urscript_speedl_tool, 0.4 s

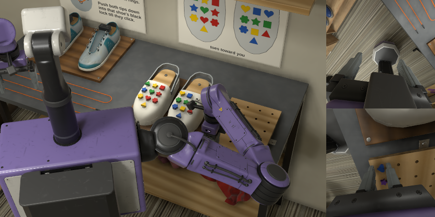R 116 1244 1097, 0 100 0, 44 0 90, 30. L -499 1016 1160, 0 100 0, 99 0 15, 94. Base. Camera 1263, -3 70 71, 100 4 0

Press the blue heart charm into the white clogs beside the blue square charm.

speedl(in_tool([0.000, 0.000, 0.001, 0.00, 0.00, 0.00]), a=5) # right
rq_move(175) # right
speedl(in_tool([0.000, 0.000, 0.000, 0.00, 0.00, 0.00]), a=5) # left
rq_move(0) # left
set_base([0.000, 0.000, 0.000])
